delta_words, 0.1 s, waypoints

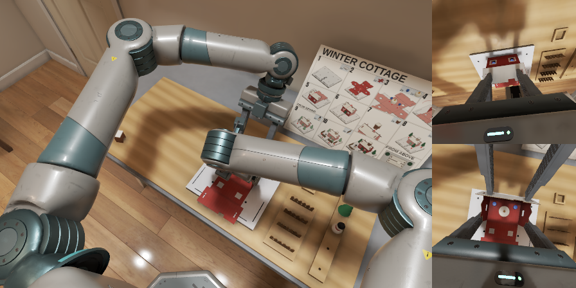R 49 677 341, 19 94 28, 84 -1 -55, 112. L 86 627 395, -21 92 -33, 83 0 -55, 70. Base. Camera 759, -2 84 54, 100 2 0

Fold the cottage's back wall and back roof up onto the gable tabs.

R away 1 tipaway 0 close 1 L left 5 down 15 near 8 tipnear 5 tipleft 4 B500500500
